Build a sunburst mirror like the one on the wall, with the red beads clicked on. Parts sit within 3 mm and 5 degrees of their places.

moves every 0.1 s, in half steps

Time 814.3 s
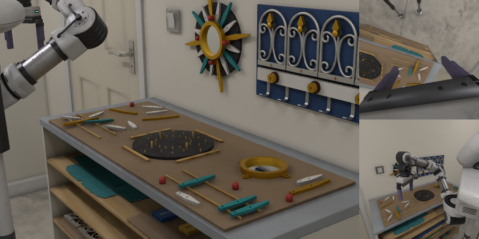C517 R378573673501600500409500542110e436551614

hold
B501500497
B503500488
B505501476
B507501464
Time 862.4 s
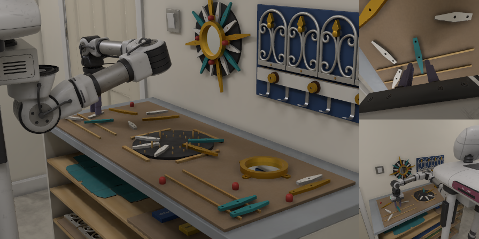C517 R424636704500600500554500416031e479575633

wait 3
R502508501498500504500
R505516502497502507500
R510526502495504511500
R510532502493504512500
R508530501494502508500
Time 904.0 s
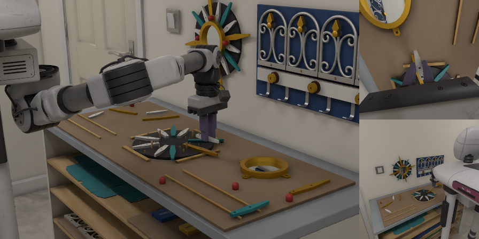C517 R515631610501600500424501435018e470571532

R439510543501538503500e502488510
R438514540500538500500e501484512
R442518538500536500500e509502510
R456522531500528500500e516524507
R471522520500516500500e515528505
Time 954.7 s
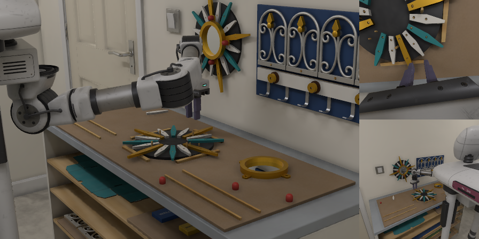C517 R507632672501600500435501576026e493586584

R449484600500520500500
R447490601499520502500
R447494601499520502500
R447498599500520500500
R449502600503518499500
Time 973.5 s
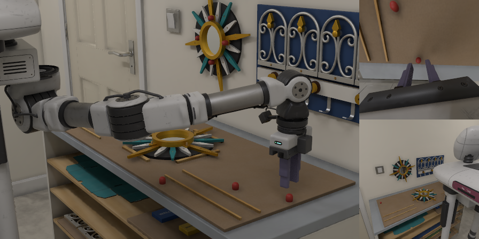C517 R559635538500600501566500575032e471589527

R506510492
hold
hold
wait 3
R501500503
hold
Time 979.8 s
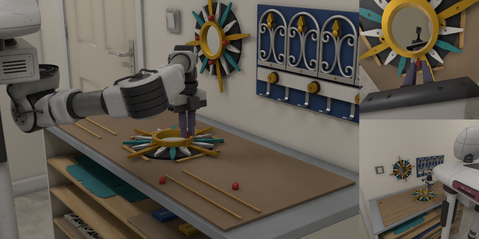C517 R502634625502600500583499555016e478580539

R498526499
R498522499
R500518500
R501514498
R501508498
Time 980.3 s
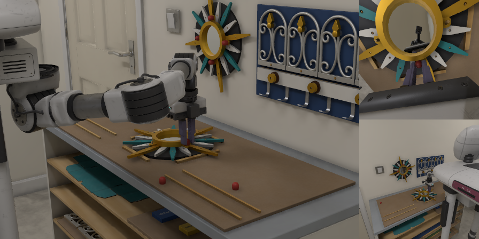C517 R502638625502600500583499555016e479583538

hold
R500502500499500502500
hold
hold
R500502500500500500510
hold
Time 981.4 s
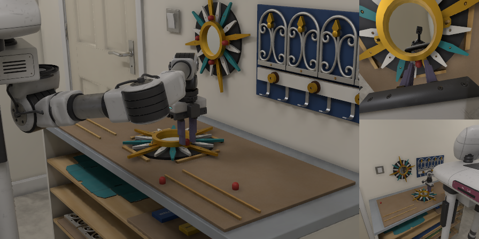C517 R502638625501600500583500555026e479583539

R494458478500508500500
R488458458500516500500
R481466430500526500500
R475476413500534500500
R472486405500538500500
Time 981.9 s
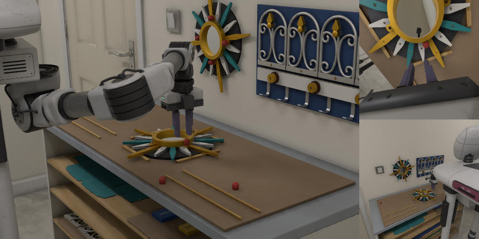C517 R498628612501600500592499539026e468578527

R472492405499538502500
R471498406499538502500
R471502406499538502500
R474508405500538500500
R474514405500538500500
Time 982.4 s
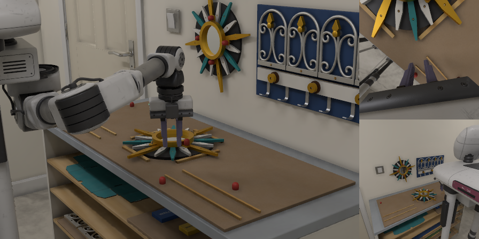C517 R490628587501600500600499505026e446579509

R473524407499538502500
R475532414499534502500
R483534440500524500500
R490530467500512500500
R495520487
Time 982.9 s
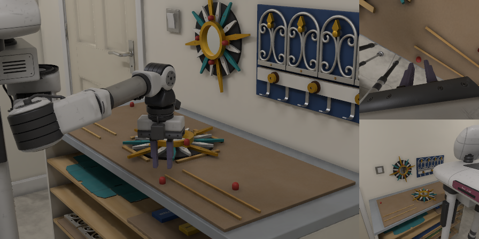C517 R485635569500600500598500480026e426584501

hold
hold
hold
hold
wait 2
R500518500
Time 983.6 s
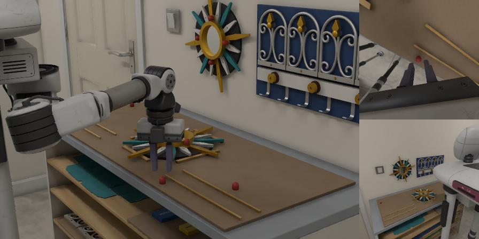C517 R485637568500600500598500480026e426585501

R500536500499502497500
R500540500
R500532500500500500500
R500518500
hold
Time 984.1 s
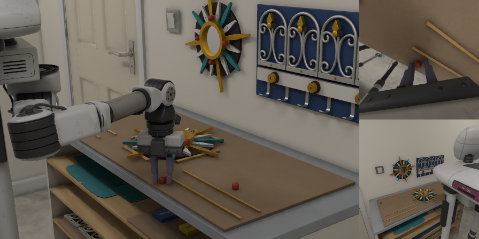C517 R485644568501600500598499480026e426588500

hold
R500500500500500500474
hold
hold
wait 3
R500498500
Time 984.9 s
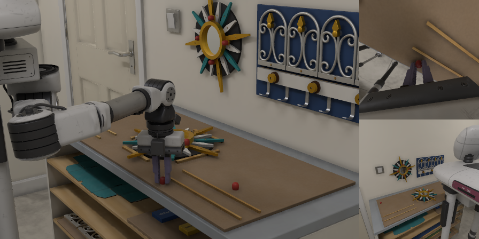C517 R485644568501600500598499480016e426588500

R499486502
R499468506500502500500
R496450529500510500500
R492440553500518500500
R486446577500526500500
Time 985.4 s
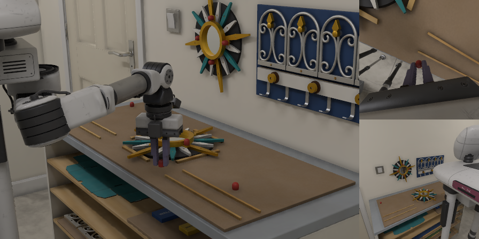C517 R483633576501600499596499471016e430582502

R483458593500534500500
R482472599500536500500
R484482600502538501500
R484490600502538501500e576460560
R484494600502538501500e587488565
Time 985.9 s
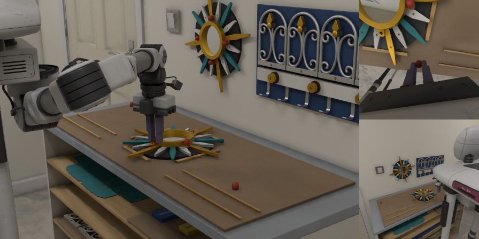C517 R479628602501600499581499441016e449568515

R484500600500538500500e589496570
R484506600500538500500e592506578
R483512597500536500500e585506584
R484518591502532501500e580524581
R488522567503524499500e556524562
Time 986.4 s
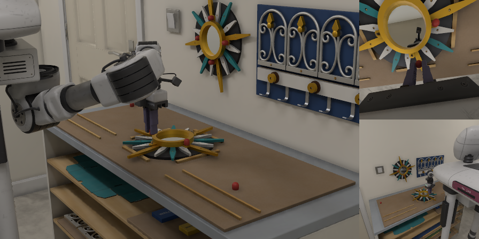C517 R475630627500600499559499419016e472569536

R493522541501514498500e532514536
R497512516500506500500
R500504504
hold
hold
R500500500
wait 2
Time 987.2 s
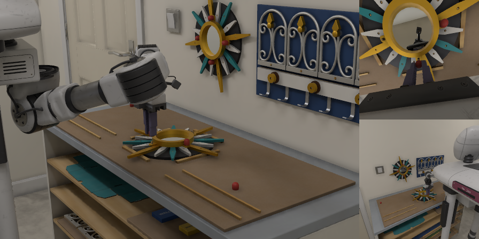C517 R475633631500600500555499417016e477571541

R500510500
R500520500
R500522500
R500520500
R500516500
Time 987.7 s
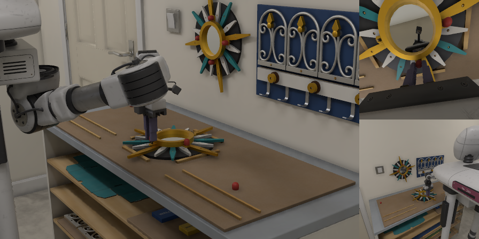C517 R475637631500600499555499417016e477573541

R500514500
R500510500
hold
hold
R500502500500500500510
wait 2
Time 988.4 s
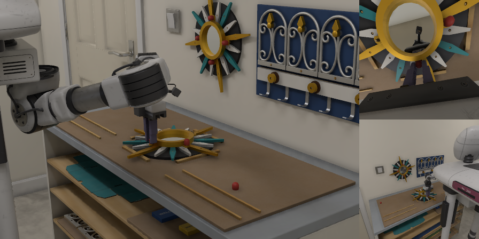C517 R475639631501600500555499417016e478574541

hold
hold
hold
R500490500
R500474500
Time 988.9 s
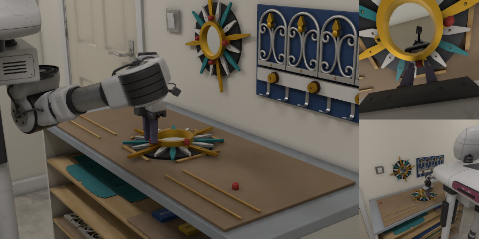C517 R475637631501600500555499417026e478574541

R509462489
R524456471
R543460447500500500507
R557470427
R567480414
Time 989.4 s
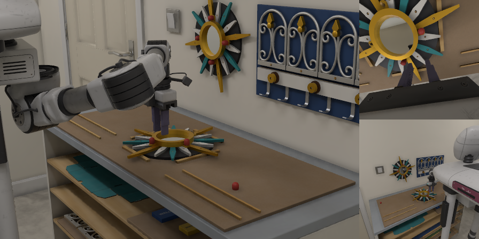C517 R485628618501600500555499417033e470572532

R570486411
R570490411500500500500
R571494409
R571498409
R571502409
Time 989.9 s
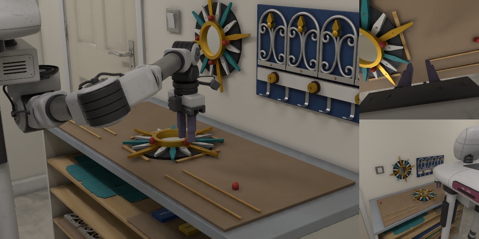C517 R503626594500600500555500417033e458578518

R570506411
R570508411
R572510412
R570514411500502500500
R569522413
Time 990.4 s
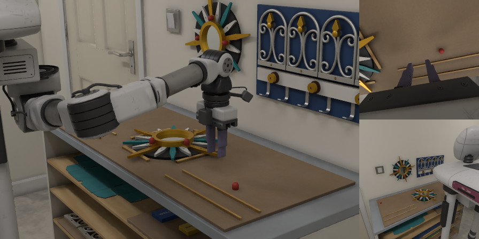C517 R521629570500600500555501416033e453582513

R566530415
R553534434e505528498
R534534458
R518526479
R507512494
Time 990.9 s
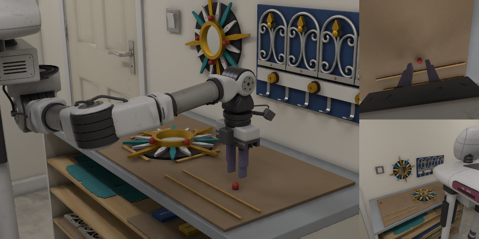C517 R531636557499600500555500416033e454588512

hold
hold
hold
R500500500
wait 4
R498518499
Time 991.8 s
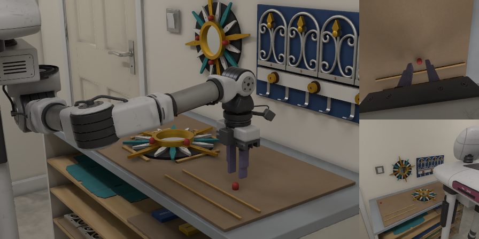C517 R531637557500600500555500416033e454588512

R499536497501500498500
R499540497
R499532497
R500518500
R500506500
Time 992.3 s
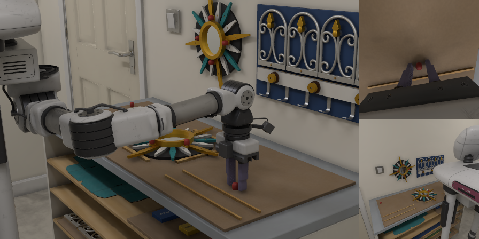C517 R531644557501600500555500416033e453592511

R500500500
R500500500500500500468
R500500500
hold
hold
hold
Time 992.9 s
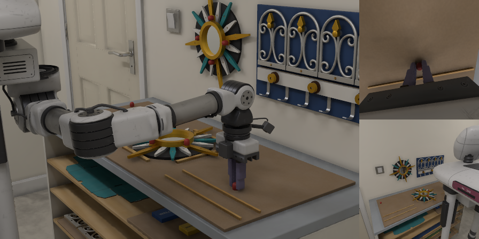C517 R531644557501600500555500416016e453592511

hold
R500498500
R499484502
R499466508
R491450535
R484442565
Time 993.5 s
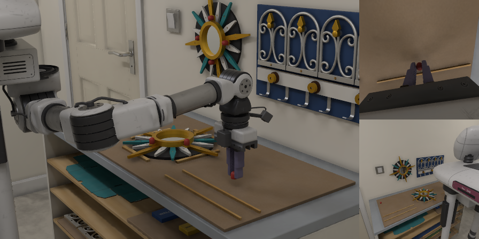C517 R530637562501600500554500416016e454589512

R477448591
R474460604
R470472612
R470480612
R472484612
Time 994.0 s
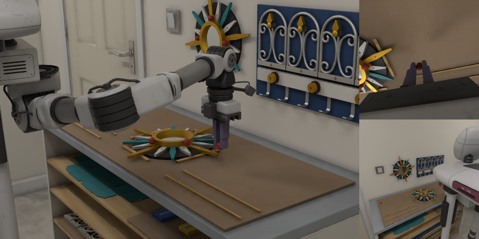C517 R523628589501600500555499416016e463581521

R471488614
R471494614500498500500
R469496613e550492564
R469500613e552496571
R471502614
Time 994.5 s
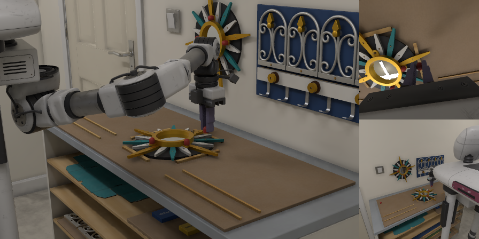C517 R515627620501600500555499417016e476578537

R472506612
R472508612
R473514611
R474520604
R479522576500500500500
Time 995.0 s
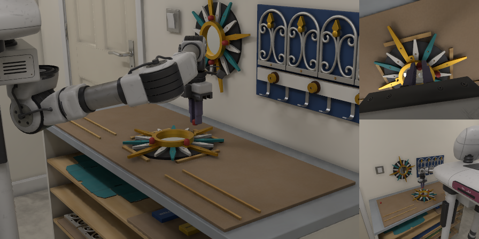C517 R509630648501600500555499417016e487577559

R488520547
R495514522
hold
hold
hold
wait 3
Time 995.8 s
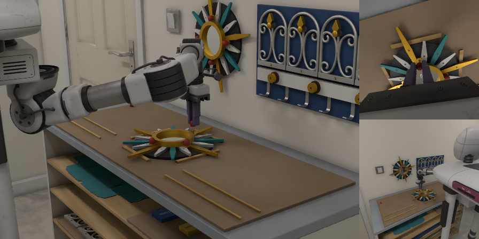C517 R508632652501600500555499417016e489578565

R501510498
R501520498
R502524501
R502522501
R500518500
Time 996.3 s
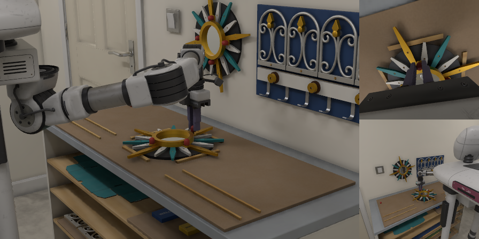C517 R508637652501600500555499417016e489580564

R498514499
R500510500
hold
hold
R500502500500500500510
hold
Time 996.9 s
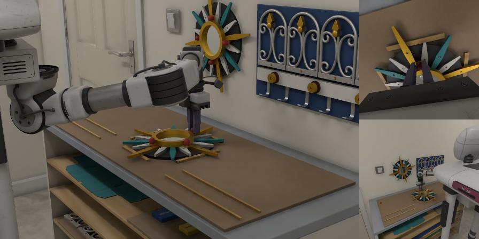C517 R508639652501600500555499417016e489580564

hold
hold
R500496500
R500482500
R498466504
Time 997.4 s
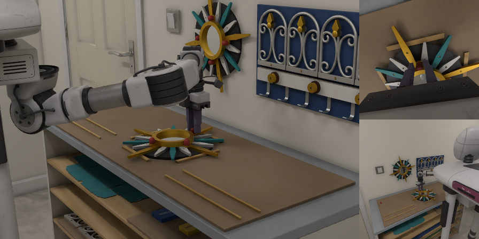C517 R508637652501600500555499417026e489580564

R488458523
R473460547500500500506
R458468575
R448476593
R444484602e507494597
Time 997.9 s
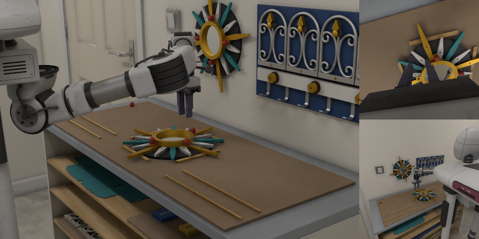C517 R500628667501600500555499417032e490574577

R442488601
R442492601
R441494603
R441498603
R444500602
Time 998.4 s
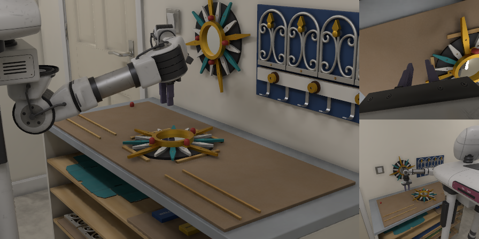C517 R485626694501600500555499417032e489573604

R444500602
R441500603
R441504603499500502500
R442506601
R442508601
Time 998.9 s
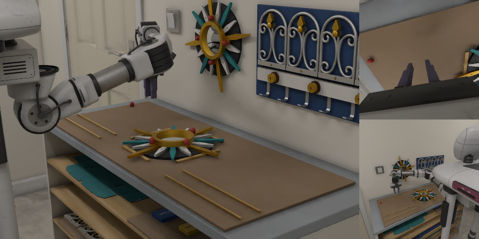C517 R470627721500600499555499417032e478575633

R442510601503500499500
R444514602
R445518600
R445524598
R451530592
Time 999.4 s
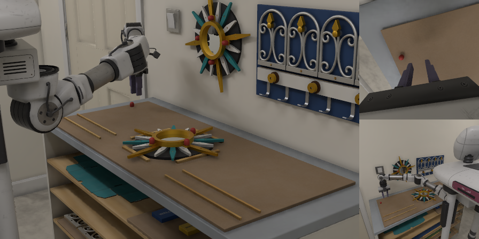C517 R455631748500600500555500417032e456581658

R464534567
R480532539
R495518517
hold
hold
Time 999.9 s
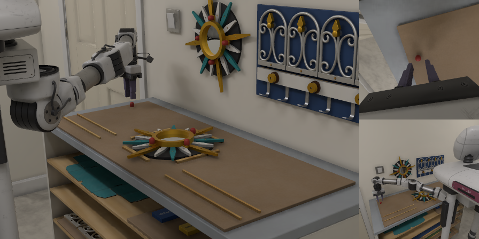C517 R450636758500600500555500417032e441586668

hold
hold
hold
hold
R503518503
R505536504503500499500
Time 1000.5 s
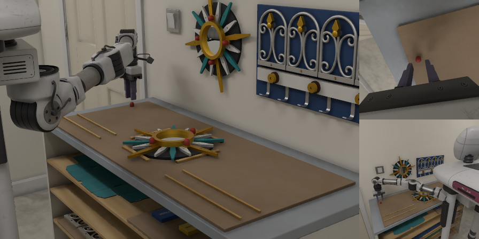C517 R451639758500600500555500417032e441587669

R503542503
R502532501503502499500
R497516501
R500506500500500500500
hold
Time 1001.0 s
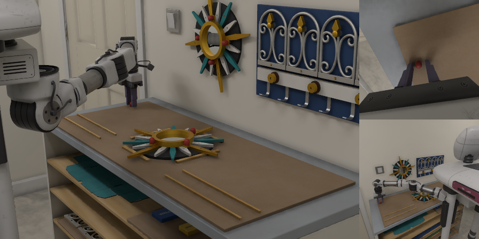C517 R451644759501600502555501416032e444589668

R500500500500500500469
hold
hold
hold
hold
hold
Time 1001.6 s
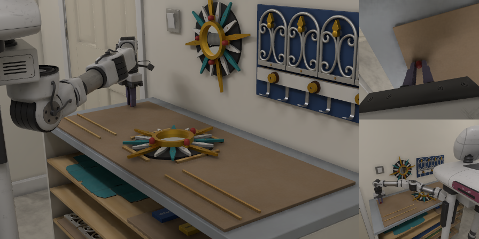C517 R451644759501600502555501416016e444589668

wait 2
R501492498
R501478498
R505460483500506500500
R513448456500518500500
R524446430500528500500
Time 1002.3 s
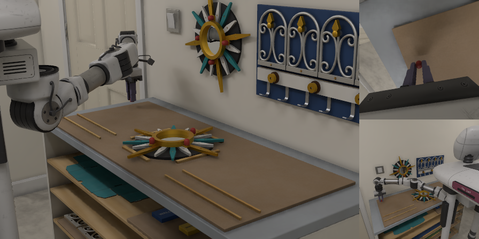C517 R452637754501600502550501413016e451584663

R528456418499536502500
R525470413499538502500
R525478413497540501500
R527482414497540501500
R527486414499540502500
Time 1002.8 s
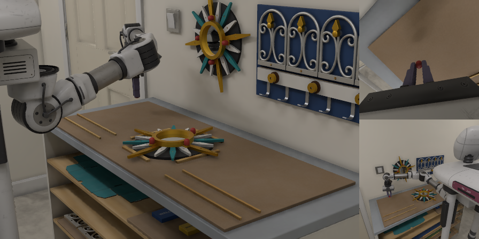C517 R459629732502600502518501402016e471575643

R527490414499540502500
R525492413497538501500
R525494415498538499500e538484423
R527494415500540500500
R528496416499540502500
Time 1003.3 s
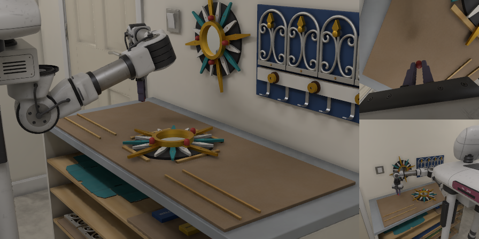C517 R465627710502600502483502402016e483570621

R527498415499538502500e529500421
R527500415498538499500e529514421
R527502415498540499500e523508418
R526502417499540502500
R526502417499538502500
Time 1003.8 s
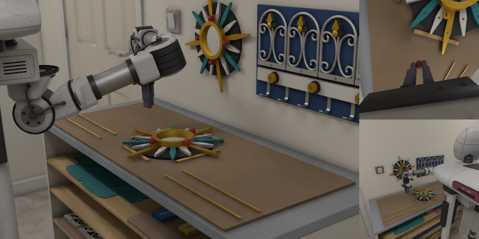C517 R472627687502600501449502414016e489570599

R527504415500538500500
R527508414498538499500
R527512414498538499500
R526516417500538500500
R521520428500532500500e493506427
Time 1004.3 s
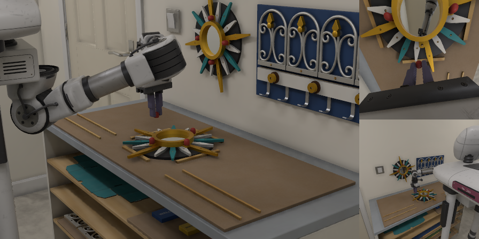C517 R479629665503600500423502437016e488567576

R516520448499520502500
R510516472499510502500
R505510489
hold
hold
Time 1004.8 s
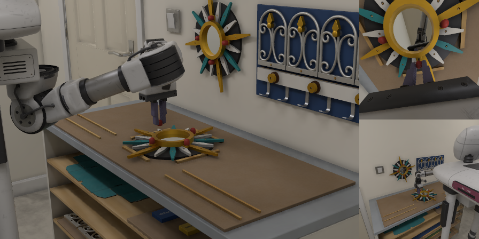C517 R481633658502600500417501445016e487568568

hold
hold
hold
R497500501
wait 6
R502508501
R503518499
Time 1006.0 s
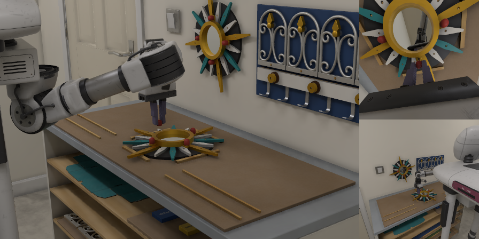C517 R481633658502600500417502445016e487569568

R501524498
R500522500
R500518500
R500512500
R500506500
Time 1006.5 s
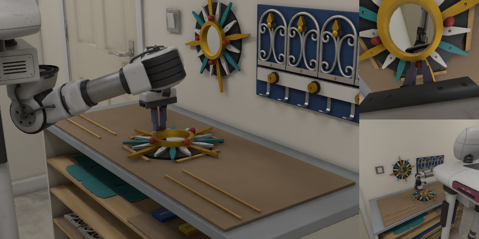C517 R481638658502600500417501445016e488571569

hold
R500502500
hold
R500502500498500499510
hold
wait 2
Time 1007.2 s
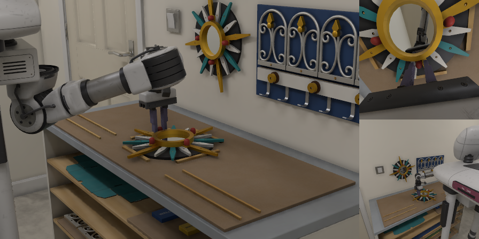C517 R481639658502600499417501445026e488571569

R500498500
R500490500
R501484498
R503480499
R503480499
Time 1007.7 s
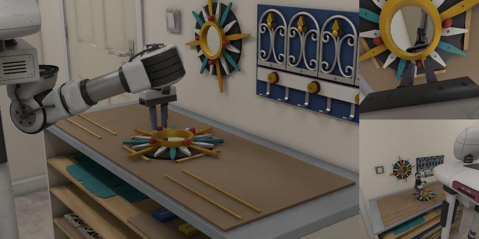C517 R481636657502600499417501445026e487569569

R500488500
hold
R500500500
R500500500500500500475
hold
hold
